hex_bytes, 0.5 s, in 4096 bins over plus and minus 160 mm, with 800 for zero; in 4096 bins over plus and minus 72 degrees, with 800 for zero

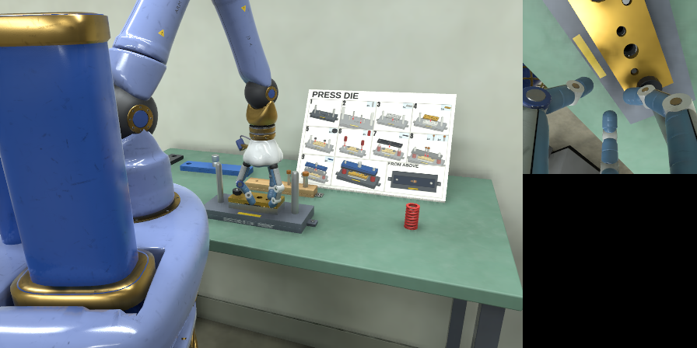R -3 398 927, 0 100 -1, 99 0 13, 37, tips 0 -29 147, 13 17 144, -25 14 146. Base. Camera 469, -1 34 94, 100 3 0

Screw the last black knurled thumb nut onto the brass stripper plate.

8D99657FB800800800AC58008008008787DF809800800800800800800
